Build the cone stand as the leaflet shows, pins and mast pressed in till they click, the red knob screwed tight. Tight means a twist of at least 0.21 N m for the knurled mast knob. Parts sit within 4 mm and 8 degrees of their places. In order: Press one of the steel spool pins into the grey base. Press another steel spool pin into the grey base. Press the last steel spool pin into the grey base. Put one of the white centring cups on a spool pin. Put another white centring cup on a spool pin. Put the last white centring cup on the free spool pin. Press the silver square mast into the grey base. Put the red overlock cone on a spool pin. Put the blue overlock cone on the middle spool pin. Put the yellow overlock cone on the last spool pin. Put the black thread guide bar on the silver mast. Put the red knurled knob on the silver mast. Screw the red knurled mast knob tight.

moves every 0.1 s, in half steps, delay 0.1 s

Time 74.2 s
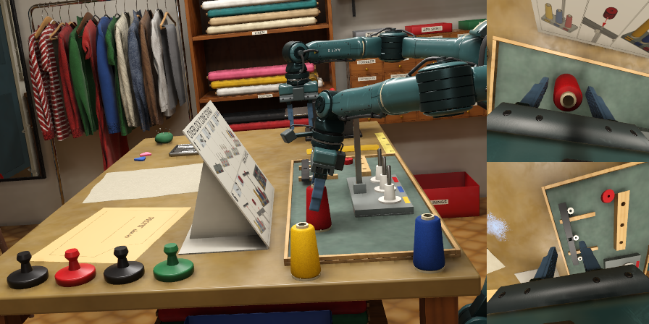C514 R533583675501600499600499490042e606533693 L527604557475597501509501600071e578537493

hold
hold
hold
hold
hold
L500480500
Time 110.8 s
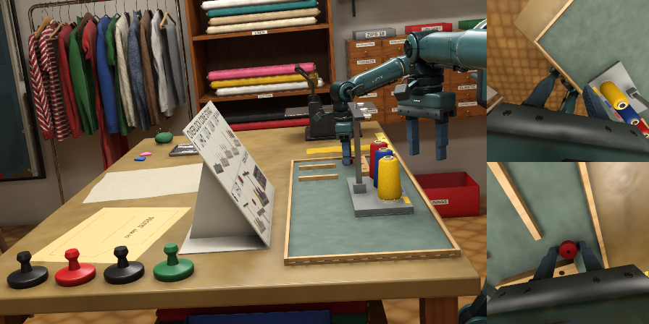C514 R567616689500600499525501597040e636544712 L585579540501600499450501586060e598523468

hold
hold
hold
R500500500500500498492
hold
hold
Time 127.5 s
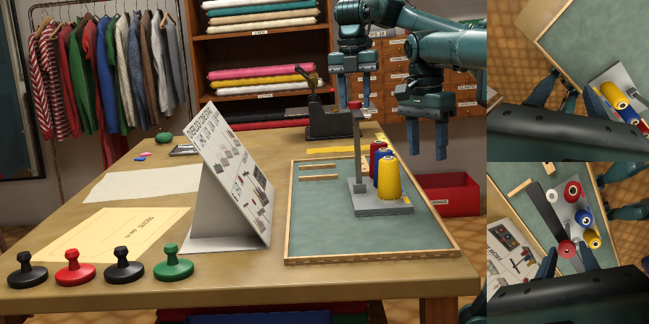C514 R561559601501600499597499476041e596506668 L585579540501600499450501586060e598523468

R500500500500394500500
R500500500500392500500
R500500498500392498500e494516502
R500500500500392498500
R500500500500392500500
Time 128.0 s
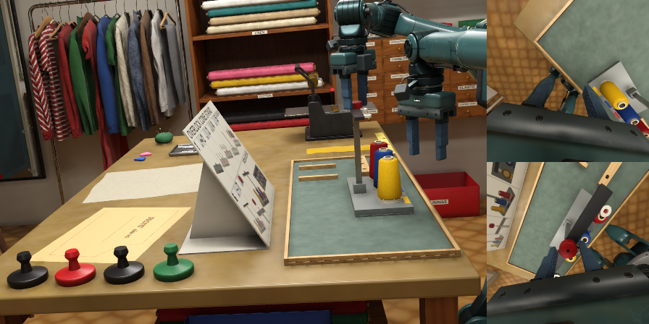C514 R561559601501600499571500570041e593512668 L585579540501600499450501586060e598523468

R500502500500396500500
R500500498500408500500
R500500498500432500484
R500500500500488500500
R502500500500544500500e504488500
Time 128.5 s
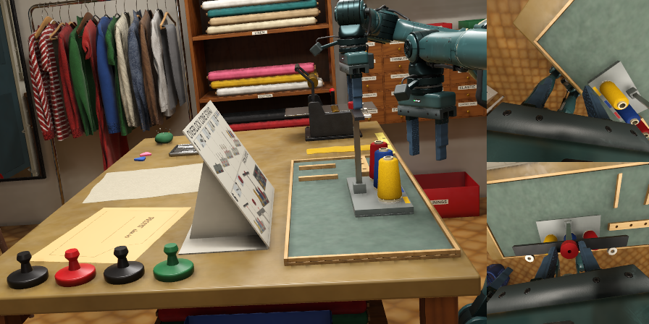C514 R560559601500600499492501600037e592517668 L585579540501600499450501586060e598523468

R502500496500580500500
R502500496500600500500
R502500496498608500500e506480498
R500500496498610500500
R500500496500608500500
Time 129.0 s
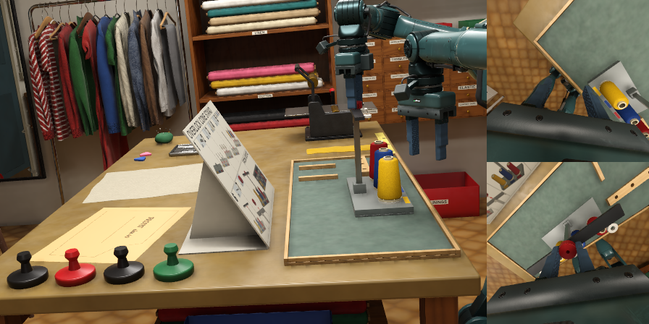C514 R561559602501600499559500581030e593513669 L585579541501600499450501586060e598523468

R502500496500608500500
R502500496500610502500e510476498
R500500496500610502500
R500500496500608502500
R500500498500610502500e510476496
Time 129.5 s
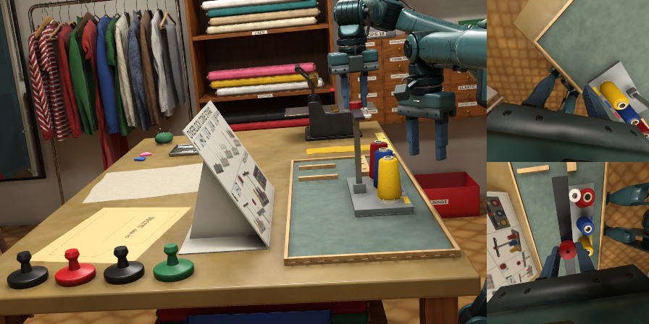C514 R561559601501600499600499493030e595508668 L585579541501600499450501586060e598523468

R500500498500610502500
R500500498500608502500
R500500498500608502500e512472492
R500500498500608502500
R500500498500608502500
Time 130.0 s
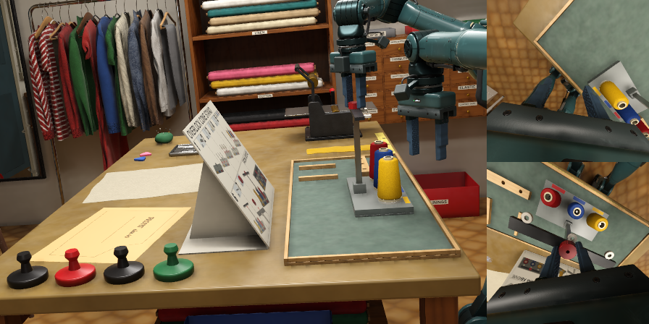C514 R561559601501600499546498411030e598502667 L585579541501600499450501586060e598523468

R500500498500608500500e514472488
R500500498500608500500
R500500500500606500500
R500500500500606500500
R500500500502608500500
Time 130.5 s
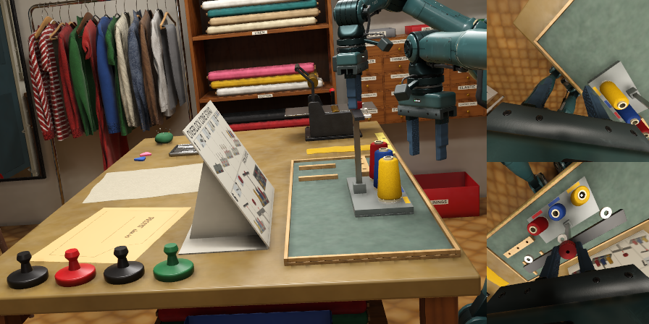C514 R561559601501600498449499414030e601495664 L585579540501600499450501586060e598523468

R500498500500608500500e518468478
R500498500500608500500
R500498500502606500500
R500498500500604500500
R500498500500592500500
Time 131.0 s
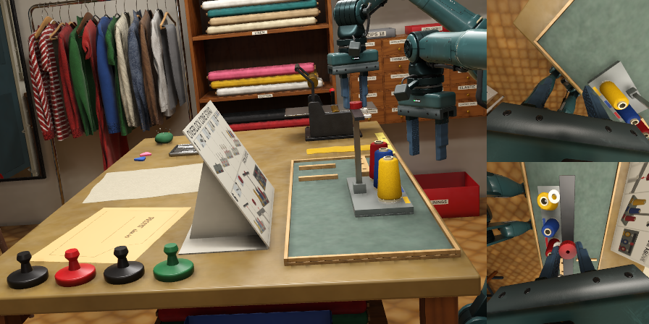C514 R561559601501600499400501497030e606487659 L585579540501600499450501586060e598523468

R500498500500572500500
R500498502500542500500
hold
hold
R500498500502472500512
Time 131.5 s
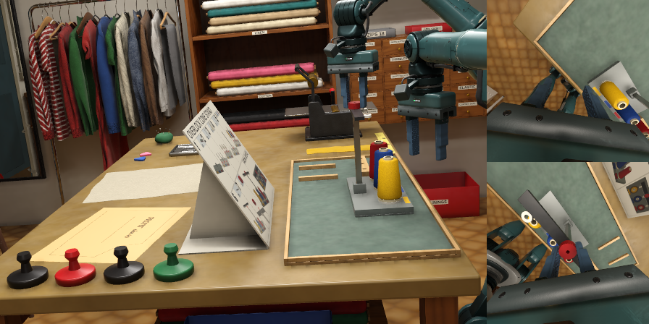C514 R561559601501600498413501550030e609483655 L585579540501600499450501586060e598523468

R500498500502440500500
R500498500500416500500
R500500500500402500500
R500502500500398500500
R500502500500396500500
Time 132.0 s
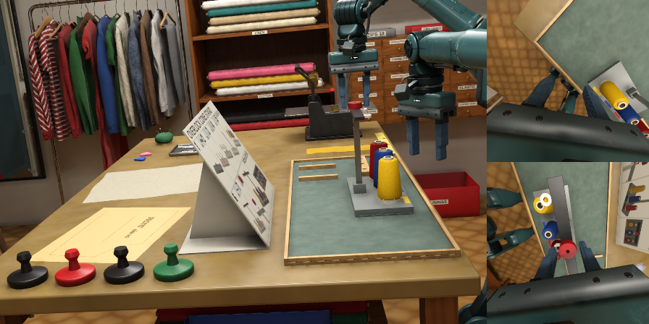C514 R561559601500600499400500493042e606487659 L585579540501600499450501586060e598523468

R500502500500396498500
R500502498500396498500e486522512
R500500498500396500500
R500500498500396500500
R500502500500396500500
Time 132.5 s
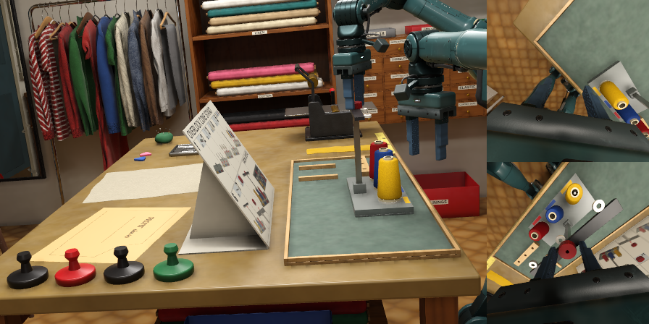C514 R561559601501600499450499413042e601494664 L585579540501600499450501586060e598523468

R500500500500396500500
R502500500500396500500
R502500498500396500500
R500502500500394500500e492520506
R500502500500394498500
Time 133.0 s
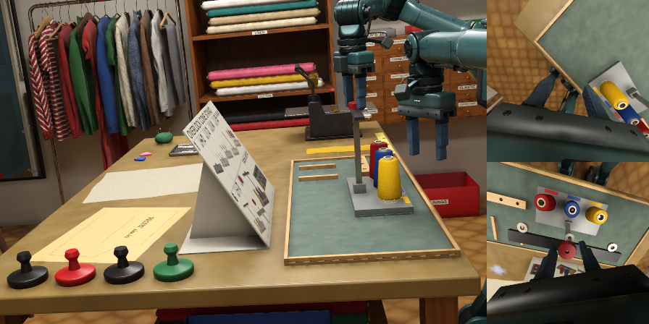C514 R561559601500600499545499411042e598502667 L585579540501600499450501586060e598523468

R500500498500396498500
R500500500500396500500
R500500500500396500500
R500500500500396500500e494516504
R500500498500396500500
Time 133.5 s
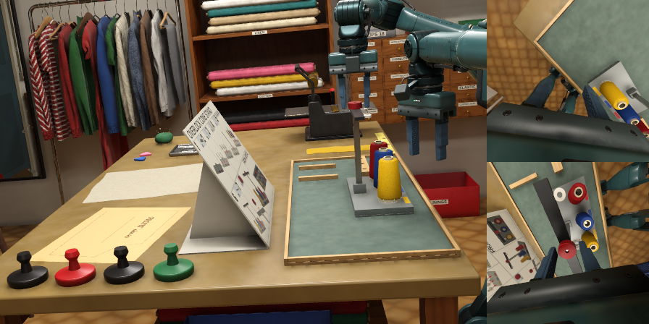C514 R561559601500600499599499488042e595508668 L585579540501600499450501586060e598523468

R500500500500394500500
R500502500500394498500
R500500500500396498500
R500500498500396500500e496512500
R500500500500398500500
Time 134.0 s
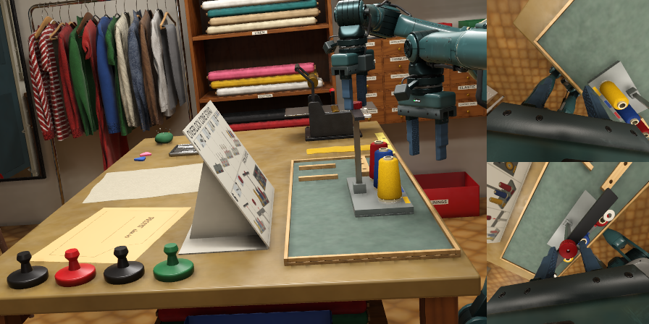C514 R561559601501600499564500577042e593514668 L585579540501600499450501586060e598523468

R500500500500412500500
R500500500500434500483
R500500500500488500500
R500500500500544500500
R502500496500582500500
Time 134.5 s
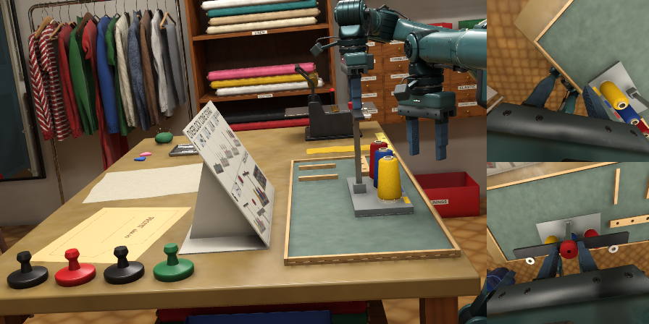C514 R560559602500600499507501600033e592516669 L585579540501600499450501586060e598523468

R502500496500600500500e506478498
R502500496500608500500
R502500496500610500500
R500500496500608500500
R500500496500608500500e508478496
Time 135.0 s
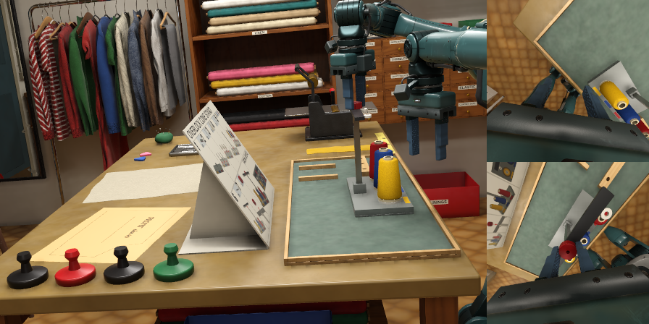C514 R561559602501600499582500557031e594512668 L585579541501600499450501586060e598523468

R502500496500610502500
R500500496500608502500
R500500498500608502500
R500500498500610502500e512474496
R500500498500610502500
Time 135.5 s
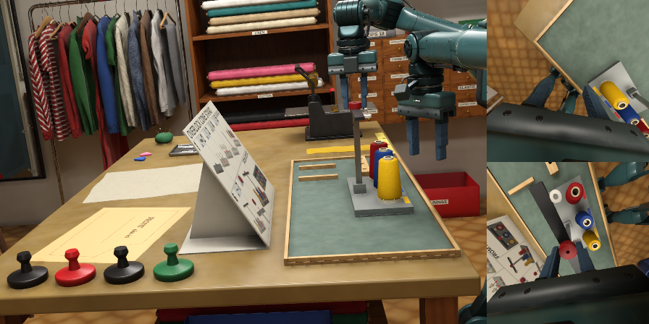C514 R561559601501600499592499461031e595507668 L585579541501600499450501586060e598523468

R500498498500608502500
R500498498500606502500e512472492
R500498498500606502500
R500498498500608502500
R500498498500608500500
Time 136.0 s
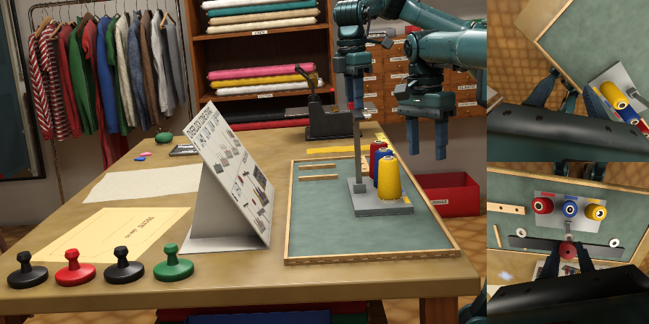C514 R561559601501600499515499401031e599500666 L585579541501600499450501586060e598523468

R500498500500608500500e514470486
R500498500500606500500
R500498500500606500500
R500498500500608500500
R500498500502608500500
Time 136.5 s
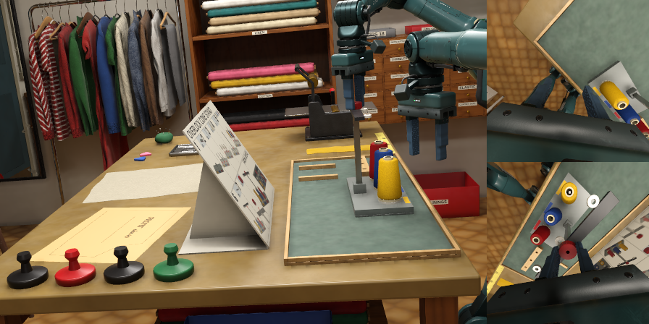C514 R561560601501600498424500435031e602493663 L585579540501600499450501586060e598523468

R500498500502608500500e520466474
R500496500500608500500
R500496500500604500500
R500496500500590500500
R500496502500572500500e529460454
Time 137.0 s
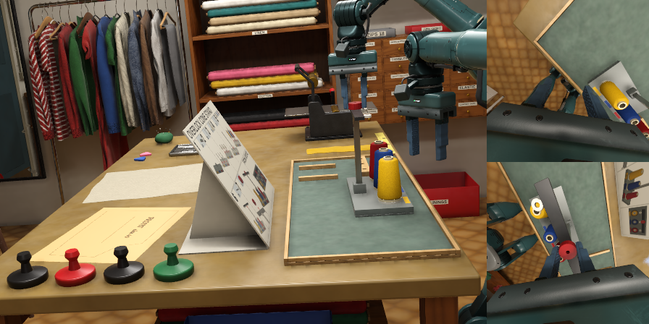C514 R561560601501600499404501530031e607485657 L585579540501600499450501586060e598523468

R500496502500542500500
R500496502502514502500e514484478
hold
hold
R500496502502470500511
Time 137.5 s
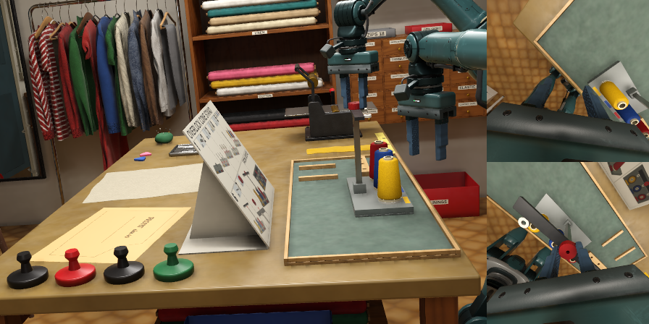C514 R561560601501600498420502560031e612479650 L585579540501600499450501586060e598523468

R500496502502438500500
R500500500500414500500
R500502498500400500500
R500502498500394500500
R500502500500392500500
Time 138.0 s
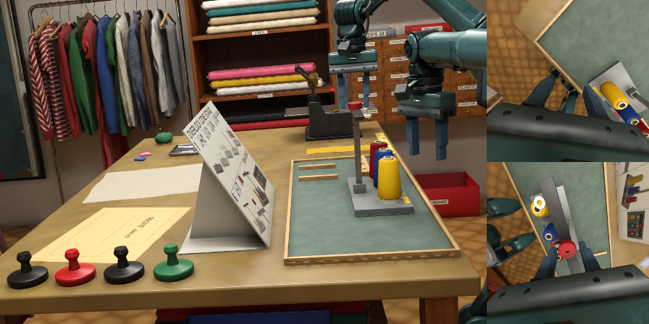C514 R561559601500600499400500505042e608483656 L585579540501600499450501586060e598523468

R502502500500392498500
R502500500502392500500
R500500498500392500500
R500502498500392500500e484524514
R500502500500394500500
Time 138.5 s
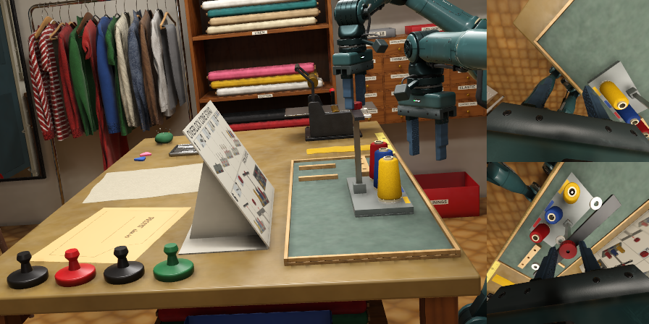C514 R561559601501600499444499417042e603492662 L585579540501600499450501586060e598523468

R500500500500392500500
R500500500500392498500
R500500500500392500500
R500502500500392500500e490522508
R500502498500392500500
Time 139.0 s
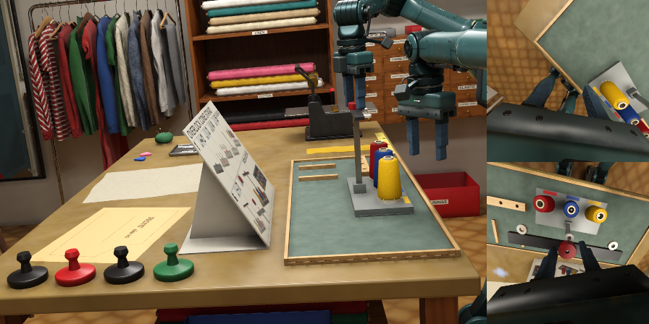C514 R561559601500600499541499409042e599499666 L585579540501600499450501586060e598523468

R500500498500392500500
R500500500500392498500
R502500500500392498500
R500500500500392500500e494516504
R500500500500394500500
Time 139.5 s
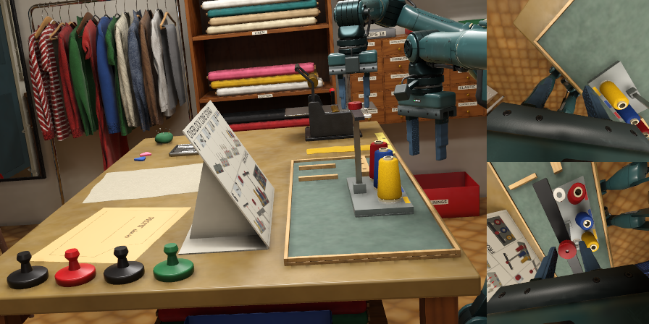C514 R561559601501600499599499488042e596506668 L585579540501600499450501586060e598523468

R500500498500394500500
R500500498500392500500
R500500500500392500500
R500500500500392498500
R500502500500394498500e494514500
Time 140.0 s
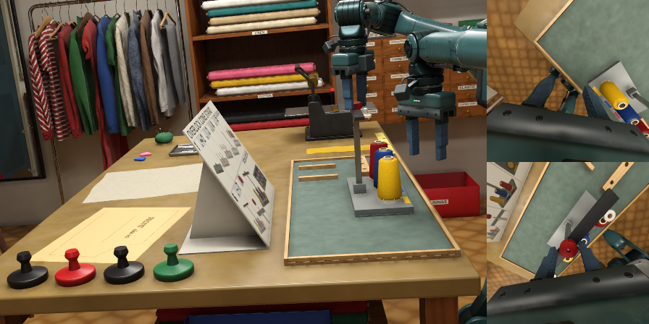C514 R561559601500600499563501578042e594512668 L585579540501600499450501586060e598523468

R500500500500408500500
R500500500500430500482
R500500500500486500500
R500500498500540500500
R502500498500576500500
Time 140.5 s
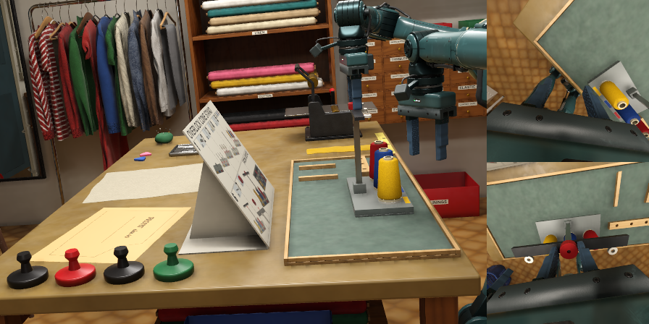C514 R560559601501600499502501600033e593515669 L585579540501600499450501586060e598523468

R502500496500594500500e508480498
R502500496500600500500
R502500496500602500492
R502500496500604502500
R502500496500602502500e508476496
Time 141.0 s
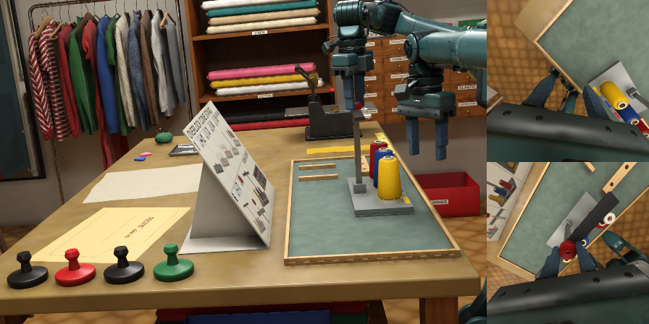C514 R560559602501600499575500566031e594511668 L585579541501600499450501586060e598523468

R500500496500602500500
R500500496500602500500
R500500496500602502500
R500500498500602502500e512474496
R500500498500604502500
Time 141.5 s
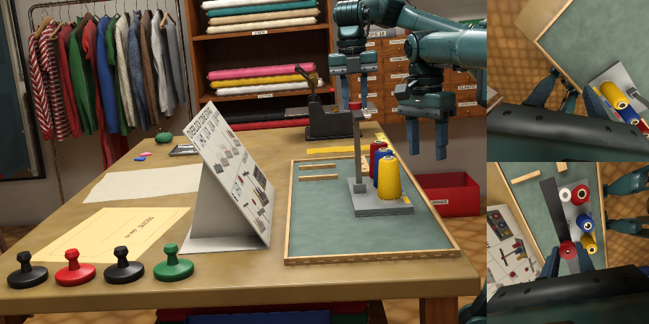C514 R561559601501600499597499477030e596505667 L585579541501600499450501586060e598523468

R500500498500604502500
R500500498500602502500
R500498498500600502500e514472490
R500498498500600502500
R500498498500598502500
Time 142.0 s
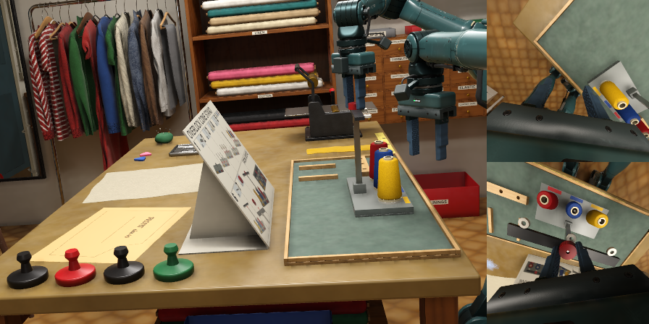C514 R561560601501600499537498407030e599499666 L585579541501600499450501586060e598523468

R500498500500582500500
R500498500502564500500
R500498500502556500500
R500498500500556500500e510480488
R500498500500556500500
